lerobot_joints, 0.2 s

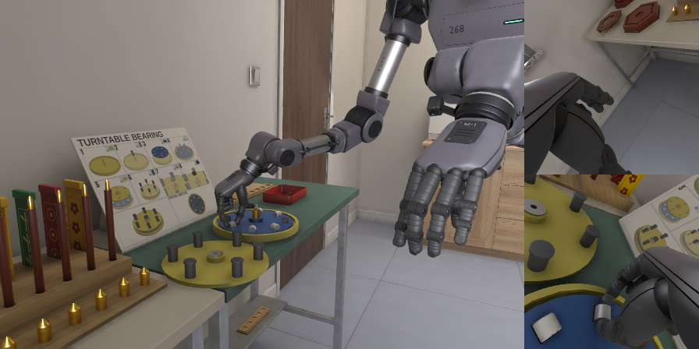R joints 5 15 77 3 -47 19, 505 -415 37, 0 -1 -100, 96 -30 0, 8, tips 14 30 124, 22 61 126, 5 45 62, -12 43 55, -28 40 51. L joints 23 -12 88 -12 -74 0, 603 194 204, 0 0 -100, -100 0 0, 96, tips 15 12 123, 26 -105 124, 5 -106 125, -16 -106 122, -40 -102 103. Torso joints 573. Base. Camera 1047 419 360, -60 -78 -19, -79 61 1
{"right_j1.pos": 5.3, "right_j2.pos": 14.7, "right_j3.pos": 77.1, "right_j4.pos": 3.0, "right_j5.pos": -47.1, "right_j6.pos": 19.0, "right_grip.pos": 8, "right_thumb_x.pos": 14.3, "right_thumb_y.pos": 30.1, "right_thumb_z.pos": 124.1, "right_index_x.pos": 21.7, "right_index_y.pos": 60.8, "right_index_z.pos": 125.6, "right_middle_x.pos": 5.0, "right_middle_y.pos": 45.4, "right_middle_z.pos": 62.5, "right_ring_x.pos": -11.8, "right_ring_y.pos": 43.0, "right_ring_z.pos": 55.5, "right_little_x.pos": -27.7, "right_little_y.pos": 39.8, "right_little_z.pos": 50.9, "left_j1.pos": 22.9, "left_j2.pos": -11.5, "left_j3.pos": 88.0, "left_j4.pos": -11.6, "left_j5.pos": -73.9, "left_j6.pos": 0.5, "left_grip.pos": 100, "left_thumb_x.pos": 15.0, "left_thumb_y.pos": 12.0, "left_thumb_z.pos": 123.1, "left_index_x.pos": 25.9, "left_index_y.pos": -105.4, "left_index_z.pos": 124.4, "left_middle_x.pos": 5.0, "left_middle_y.pos": -106.2, "left_middle_z.pos": 125.3, "left_ring_x.pos": -16.1, "left_ring_y.pos": -106.3, "left_ring_z.pos": 121.7, "left_little_x.pos": -39.7, "left_little_y.pos": -102.0, "left_little_z.pos": 103.2, "t1.pos": 573.3, "forward.pos": 0.0, "left.pos": 0.0, "turn_left.pos": 0.0}

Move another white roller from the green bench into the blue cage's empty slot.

{"right_j1.pos": 5.2, "right_j2.pos": 14.8, "right_j3.pos": 77.3, "right_j4.pos": 3.1, "right_j5.pos": -47.3, "right_j6.pos": 19.1, "right_grip.pos": 9, "right_thumb_x.pos": 14.3, "right_thumb_y.pos": 29.5, "right_thumb_z.pos": 124.1, "right_index_x.pos": 21.6, "right_index_y.pos": 61.4, "right_index_z.pos": 125.7, "right_middle_x.pos": 5.0, "right_middle_y.pos": 45.4, "right_middle_z.pos": 62.4, "right_ring_x.pos": -11.7, "right_ring_y.pos": 43.0, "right_ring_z.pos": 55.4, "right_little_x.pos": -27.5, "right_little_y.pos": 39.9, "right_little_z.pos": 50.8, "left_j1.pos": 22.9, "left_j2.pos": -11.5, "left_j3.pos": 88.0, "left_j4.pos": -11.6, "left_j5.pos": -73.9, "left_j6.pos": 0.5, "left_grip.pos": 100, "left_thumb_x.pos": 15.0, "left_thumb_y.pos": 12.0, "left_thumb_z.pos": 123.1, "left_index_x.pos": 25.9, "left_index_y.pos": -105.4, "left_index_z.pos": 124.4, "left_middle_x.pos": 5.0, "left_middle_y.pos": -106.2, "left_middle_z.pos": 125.3, "left_ring_x.pos": -16.1, "left_ring_y.pos": -106.3, "left_ring_z.pos": 121.7, "left_little_x.pos": -39.7, "left_little_y.pos": -102.0, "left_little_z.pos": 103.2, "t1.pos": 573.3, "forward.pos": 0.1, "left.pos": 0.0, "turn_left.pos": 0.0}
